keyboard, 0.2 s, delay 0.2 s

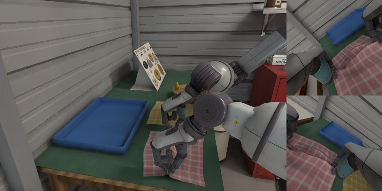R 112 437 683, 3 100 -1, -96 4 27, 0, tips 21 50 152, 25 69 154, 9 56 79. L 68 441 469, 3 100 -2, 96 -4 -27, 0, tips 22 -49 151, 25 -71 153, 9 -56 79. Base. Camera 1290, -1 38 92, 100 3 0

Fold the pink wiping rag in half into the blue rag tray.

R> r6 w1 L> r6 s1
